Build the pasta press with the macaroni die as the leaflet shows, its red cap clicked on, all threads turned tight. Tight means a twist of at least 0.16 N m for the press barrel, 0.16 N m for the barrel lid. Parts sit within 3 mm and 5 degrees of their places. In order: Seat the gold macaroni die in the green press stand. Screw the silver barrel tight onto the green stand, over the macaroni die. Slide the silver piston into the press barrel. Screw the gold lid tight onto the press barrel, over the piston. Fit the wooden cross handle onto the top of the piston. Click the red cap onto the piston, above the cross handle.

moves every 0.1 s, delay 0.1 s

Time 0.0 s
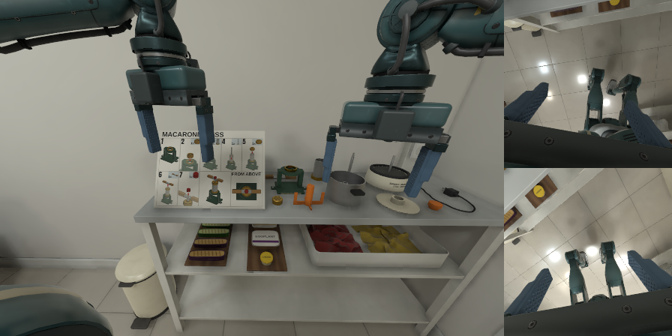C524 R543534312500600500592500461110e589491253 L465523321499600500592501461110e402489287 E523524

hold
B501499502
B504498509
B507495518
B511493526
B515491534
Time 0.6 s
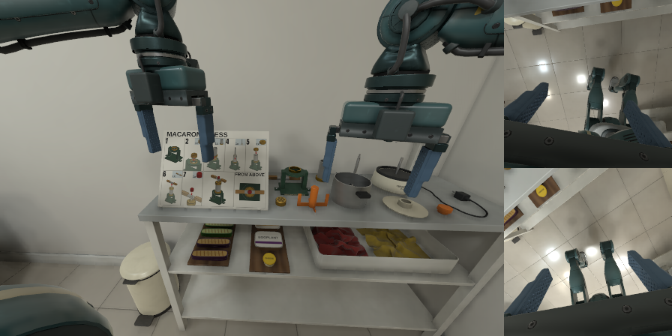C524 R543534312500600500592500461110e589491253 L465523321499600500592501461110e402489287 E523524

B518489542
B521487549
B524485556
B527484562
B529483567
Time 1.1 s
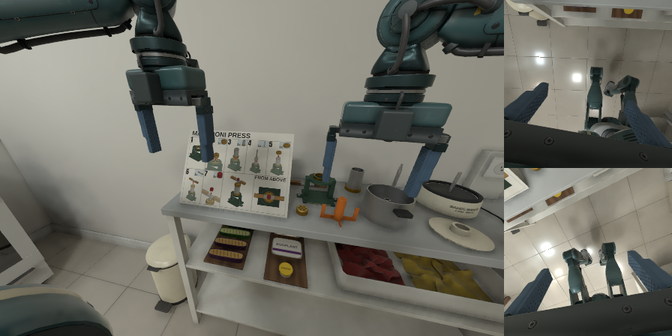C524 R543534312500600500592500461110e588491250 L465523321499600500592501461110e402489288 E523524

B531482571
B532481575
B534481578
B535481579
B535480580
